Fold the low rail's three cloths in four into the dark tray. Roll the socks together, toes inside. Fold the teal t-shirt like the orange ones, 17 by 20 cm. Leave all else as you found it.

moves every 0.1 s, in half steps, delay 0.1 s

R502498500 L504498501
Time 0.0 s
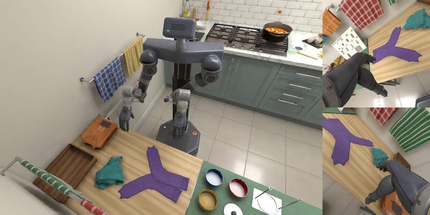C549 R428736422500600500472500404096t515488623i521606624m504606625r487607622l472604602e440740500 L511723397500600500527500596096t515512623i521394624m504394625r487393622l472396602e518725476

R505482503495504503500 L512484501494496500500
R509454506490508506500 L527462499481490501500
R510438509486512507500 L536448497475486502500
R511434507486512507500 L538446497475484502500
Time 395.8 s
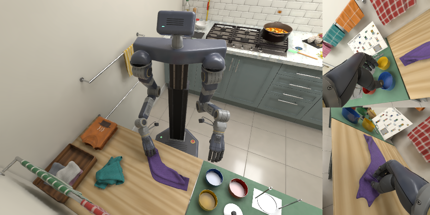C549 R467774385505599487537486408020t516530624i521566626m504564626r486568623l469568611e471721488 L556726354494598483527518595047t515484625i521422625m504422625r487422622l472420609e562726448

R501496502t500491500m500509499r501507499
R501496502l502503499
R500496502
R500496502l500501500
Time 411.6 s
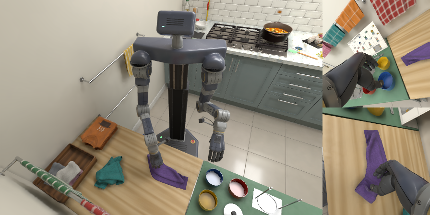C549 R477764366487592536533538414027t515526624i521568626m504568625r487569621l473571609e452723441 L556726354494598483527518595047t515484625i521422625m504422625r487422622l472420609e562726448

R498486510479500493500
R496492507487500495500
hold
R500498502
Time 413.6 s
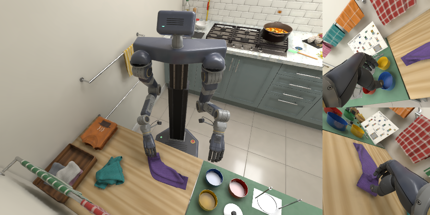C549 R469765380507596474525473407029t515525624i521569626m504569625r487570621l473571609e473719491 L556726354494598483527518595047t515484625i521422625m504422625r487422622l472420609e562726448

R499520512484502496500
R499520512484502496500
R499518512486502497500
R497518512486504497500
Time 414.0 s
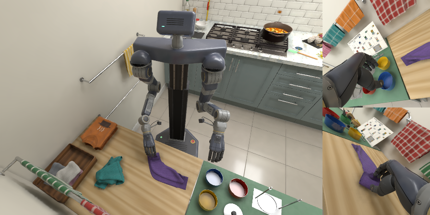C549 R469769382509592463522462410029t515525624i521569626m504569625r487570621l473571609e472717497 L556726354494598483527518595047t515484625i521422625m504422625r487422622l472420609e562726448

R498514508
R500510502
R500508498
R500508500
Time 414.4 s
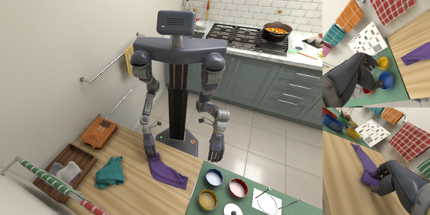C549 R468772383510591459520458412029t515525624i521569626m504569625r487570621l473571609e470716499 L556726354494598483527518595047t515484625i521422625m504422625r487422622l472420609e562726448

R500508500
R502508500
R502508500
R500508498
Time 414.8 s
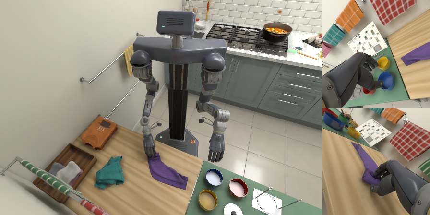C549 R469774382510591459520458412029t515525624i521569626m504569625r487570621l473571609e469716498 L556726354494598483527518595047t515484625i521422625m504422625r487422622l472420609e562726448

R500508498
R500508500
hold
Rt500499500
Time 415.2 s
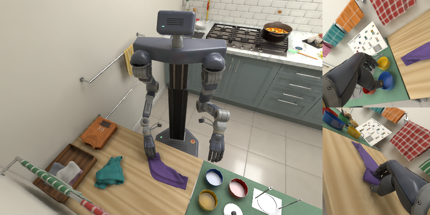C549 R468776382510591459520458412028t515526624i521569626m504569625r487570621l473571609e469717497 L556726354494598483527518595047t515484625i521422625m504422625r487422622l472420609e562726448

hold
Rt500498500
Rt500503500i500495500m500496500r500497500l500496500
R502502500i500494500m500495500r500496500l500495500
Ri500494500m500495500r500496500l500495500
Rt500503501i500493500m500495500r500496500l500495500
Ri500493500m500495500r500496500l500495500
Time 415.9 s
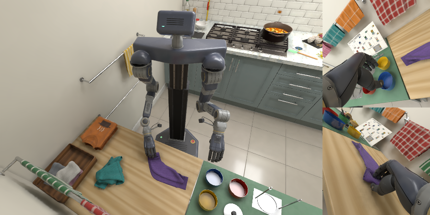C549 R469776382510591459520458412020t515529624i521564626m504565626r487566621l472567609e469717497 L556726354494598483527518595047t515484625i521422625m504422625r487422622l472420609e562726448

Rt500504500i500492499m500494500r500496500l500496500
Rt500506499i500492499m500494499r500496500l500496500
Rt500506499i500492499m500494499r500496500l500496500
Ri500493499m500494499r500496500l500495500
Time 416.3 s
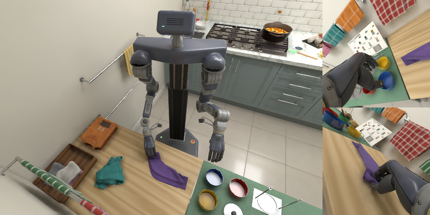C549 R469776382510591459520457412011t515532625i521557626m504559626r487561621l472561609e469717497 L556726354494598483527518595047t515484625i521422625m504422625r487422622l472420609e562726448

Rt500505500i500492499m500494500r501496500l500495500
Rt500506500i500492498m500494500r501495500l500495500
Rt500507499i500497499m500493499r500495500l500495500
Rt500504499m500492498r500496500l500495500
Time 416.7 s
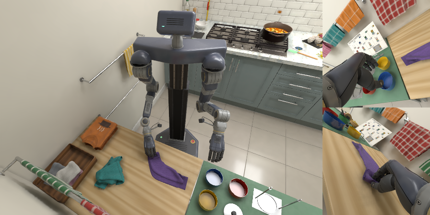C549 R469776381510590458520457412005t515534625i522553626m504555627r488556621l472555609e469717497 L556726354494598483527518595047t515484625i521422625m504422625r487422622l472420609e562726448

Rt501509497i499494498m501495497r500493500l501496500
Rt501515496i499490497m501495497l501497500
Rt502521493i498487495m501493496
Rt502521493i498487495
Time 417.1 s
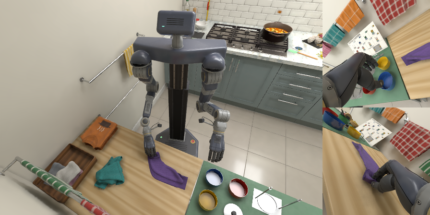C549 R469776381510590458520457412003t515536625i522553626m504554626r488549622l472550609e469717497 L556726354494598483527518595047t515484625i521422625m504422625r487422622l472420609e562726448

Ri498486495
R500504500
hold
R502504500
hold
R500504500
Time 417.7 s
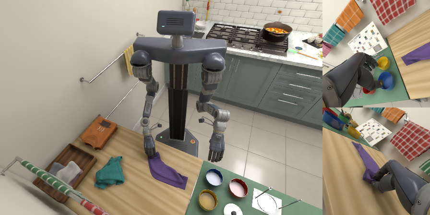C549 R469776381510590458520457412001t514537625i520553626m504554626r488548622l473549609e468717497 L556726354494598483527518595047t515484625i521422625m504422625r487422622l472420609e562726448

R500504498
hold
R502506499
hold
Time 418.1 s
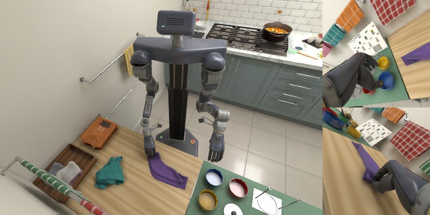C549 R469776381510590458520457412001t514537625i520553626m504553626r488548622l473549609e468717497 L556726354494598483527518595047t515484625i521422625m504422625r487422622l472420609e562726448

hold
R500506498
hold
hold
hold
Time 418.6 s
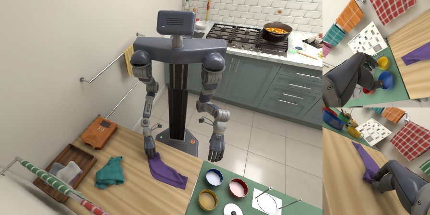C549 R469776380510590458520457412001t514537625i520553626m504553626r488548622l473549609e468717496 L556726354494598483527518595047t515484625i521422625m504422625r487422622l472420609e562726448

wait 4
R505500495510498502500
R506492491519496505500
R504486491523496506500
R502484492525496506500
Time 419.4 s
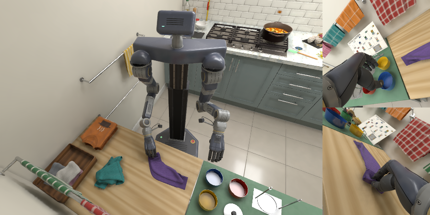C549 R470775380508594467523466409001t514537625i520552626m504553626r488547622l473549609e469718494 L556726354494598483527518595047t515484625i521422625m504422625r487422622l472420609e562726448

R502484490525496506500
R503484488525496506500t503521492
R505484489525494506500
R505486487525494508500
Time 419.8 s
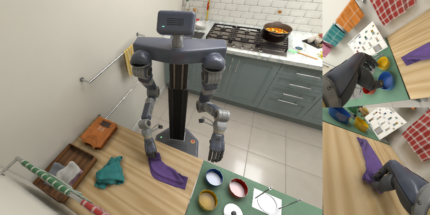C549 R470772378504599486528486405001t514536625i520552626m504553626r488547622l473549609e470721486 L556726354494598483527518595047t515484625i521422625m504422625r487422622l472420609e562726448

R505486487525494508500
R507486489525494506500
R507488487523494506500
R508492485521494507500
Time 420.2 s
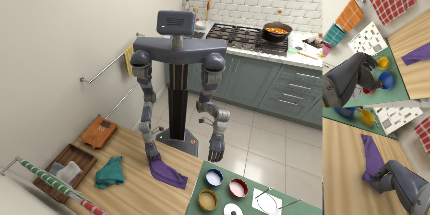C549 R471769375498600505532506405001t515537625i520552626m504553626r488547622l473549609e464725475 L556726354494598483527518595047t515484625i521422625m504422625r487422622l472420609e562726448

R508494485519494507500
R507496487519494507500
R508494485519494507500
R508494485518494509500
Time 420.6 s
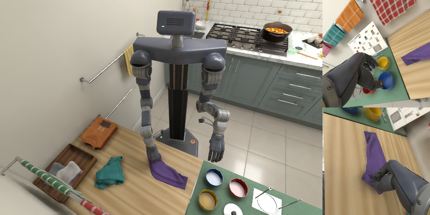C549 R473768373492598520536522409001t515537625i520552626m504553626r488547622l473549609e457726462 L556726354494598483527518595047t515484625i521422625m504422625r487422622l472420609e562726448

R508494485521494507500
R508496485521496507500
R508498485518494509500
R507500487516494508500
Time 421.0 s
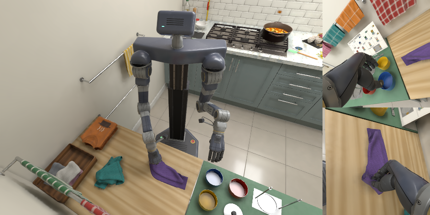C549 R474767369484592535537538415001t515537625i520552626m504553626r488547622l473549609e453724448 L556726354494598483527518595047t515484625i521422625m504422625r487422622l472420609e562726448

R507502487516494508500
R510504486518492509500
R508504485518492509500
R508504485518494509500
